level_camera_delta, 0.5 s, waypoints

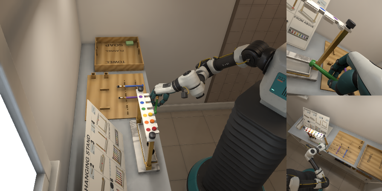R 116 887 903, -23 97 -3, -96 -22 15, 8, tips 15 33 124, 24 56 125, 6 56 125, -10 43 56, -22 42 51. Base. Camera 1016, 4 68 73, 100 -6 0

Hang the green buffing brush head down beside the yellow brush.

R514471433418519531492t500512496i499497499m499494497r500501500l501499501 B500500500
